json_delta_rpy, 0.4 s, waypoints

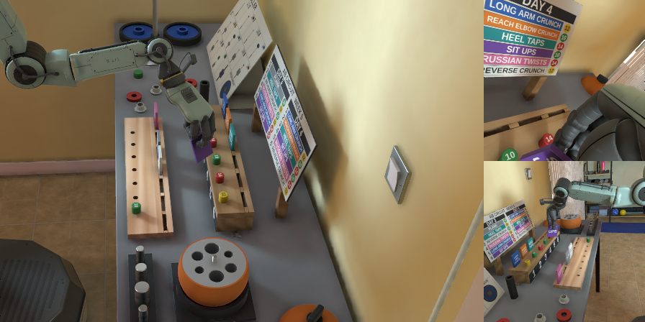R 670 3 173, 9 -2 -100, 67 -74 8, 3, tips 20 45 148, 31 68 150, 8 67 150, -14 52 67. Base. Camera 695 -1397 1254, 5 77 -63, 100 0 8

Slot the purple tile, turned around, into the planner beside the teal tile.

{"arm": {"position": {"x": 23.0, "y": 11.7, "z": 2.6}, "rotation": {"roll": -2.4, "pitch": 6.0, "yaw": 29.3}, "grip": 0.00, "thumb": {"thumb_x": 2.1, "thumb_y": 15.6, "thumb_z": -5.4}, "index": {"index_x": -2.0, "index_y": -9.9, "index_z": -3.9}, "middle": {"middle_x": 0.0, "middle_y": -10.0, "middle_z": -5.0}, "ring": {"ring_x": 0.0, "ring_y": 0.1, "ring_z": 0.0}}, "base": {"forward": -0.1, "left": 0.0, "turn_left": 0.0}}
